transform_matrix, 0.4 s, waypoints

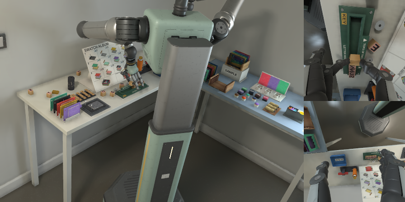R 409 -221 365, 0 0 -100, -50 86 0, 126, tips 0 -75 145, 23 74 147, 0 74 147, -23 74 147. L 442 57 70, 11 -17 -98, 86 52 1, 21, tips 0 22 144, 23 -78 145, 0 -17 146, -23 -82 144. Base. Camera -1231 642 1074, 77 -35 -54, -32 -94 15
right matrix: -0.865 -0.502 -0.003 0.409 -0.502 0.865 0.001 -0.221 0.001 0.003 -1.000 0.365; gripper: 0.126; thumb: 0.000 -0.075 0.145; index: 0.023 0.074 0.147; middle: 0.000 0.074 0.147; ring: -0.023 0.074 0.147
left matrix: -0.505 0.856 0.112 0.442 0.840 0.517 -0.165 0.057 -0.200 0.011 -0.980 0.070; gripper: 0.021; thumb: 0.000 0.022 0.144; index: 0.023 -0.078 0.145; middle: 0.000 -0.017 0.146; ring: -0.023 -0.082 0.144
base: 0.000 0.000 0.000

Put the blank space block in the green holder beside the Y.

right matrix: -0.865 -0.502 -0.002 0.409 -0.502 0.865 0.000 -0.220 0.002 0.001 -1.000 0.365
left matrix: -0.503 0.860 0.086 0.441 0.847 0.510 -0.151 0.052 -0.174 -0.004 -0.985 0.063; gripper: 0.006; thumb: 0.000 0.013 0.142; middle: 0.000 -0.005 0.142
